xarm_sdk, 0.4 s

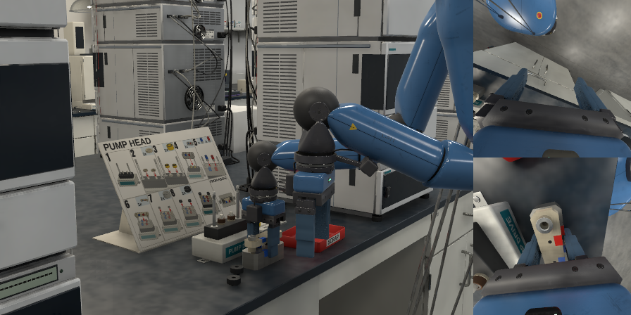R 474 -60 32, 0 0 -100, -95 30 0, 45. L 265 287 182, 0 0 -100, 0 100 0, 94. Base. Camera 16 1274 506, 36 -92 -18, -93 -37 0
right.set_servo_cartesian([474.0, -60.1, 32.1, -180.0, -0.1, -107.4])
right.set_gripper_position(411)
left.set_servo_cartesian([264.8, 287.2, 181.9, -180.0, 0.2, -180.0])
left.set_gripper_position(850)
base.move(0.0, 0.0, 0.0)

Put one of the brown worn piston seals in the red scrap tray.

right.set_servo_cartesian([473.2, -60.2, 30.7, -179.9, -0.1, -107.4])
right.set_gripper_position(597)
left.set_servo_cartesian([264.3, 287.4, 181.8, -180.0, 0.2, -180.0])
base.move(0.0, -0.1, 0.0)
